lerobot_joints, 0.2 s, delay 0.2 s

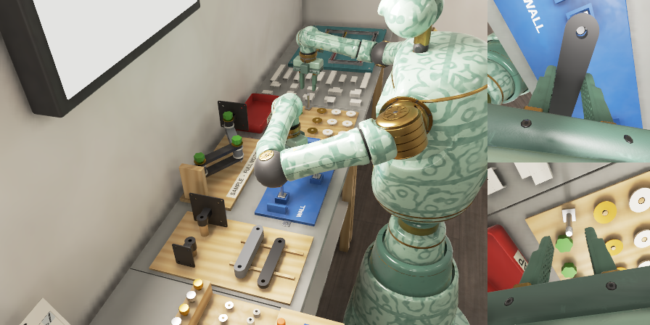R joints 51 50 -30 76 103 -127 -33, 516 -460 105, 0 0 -100, -100 7 0, 40. L joints 78 25 -84 109 118 -119 3, 388 77 110, -10 5 -99, 86 -50 -11, 32. Torso joints 333. Base. Camera -27 1202 1018, 38 -71 -59, -91 -41 -8
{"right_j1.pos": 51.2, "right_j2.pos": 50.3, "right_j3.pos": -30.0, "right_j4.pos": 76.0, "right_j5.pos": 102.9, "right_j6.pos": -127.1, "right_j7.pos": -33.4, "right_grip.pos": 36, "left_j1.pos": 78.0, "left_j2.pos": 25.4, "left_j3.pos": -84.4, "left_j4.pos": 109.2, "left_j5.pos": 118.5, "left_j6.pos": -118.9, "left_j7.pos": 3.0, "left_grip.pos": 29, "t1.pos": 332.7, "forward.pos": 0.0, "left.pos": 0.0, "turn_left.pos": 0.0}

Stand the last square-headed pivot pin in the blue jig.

{"right_j1.pos": 50.9, "right_j2.pos": 50.0, "right_j3.pos": -29.9, "right_j4.pos": 75.7, "right_j5.pos": 102.3, "right_j6.pos": -126.6, "right_j7.pos": -33.9, "right_grip.pos": 36, "left_j1.pos": 77.0, "left_j2.pos": 25.4, "left_j3.pos": -84.4, "left_j4.pos": 108.7, "left_j5.pos": 117.3, "left_j6.pos": -118.4, "left_j7.pos": 2.3, "left_grip.pos": 0, "t1.pos": 332.7, "forward.pos": 0.1, "left.pos": 0.0, "turn_left.pos": 0.0}
